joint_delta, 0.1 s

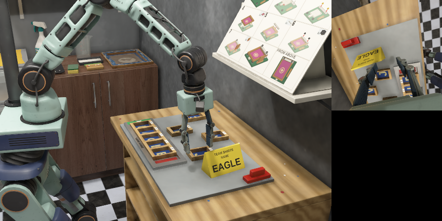R joints 2 37 -33 93 29 53 31, 532 -227 118, 10 1 -100, -97 -22 -10, 67. Torso joints 378. Camera 256 -1281 723, 15 90 -41, 99 -16 0

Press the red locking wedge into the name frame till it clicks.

R566572522369526531481500
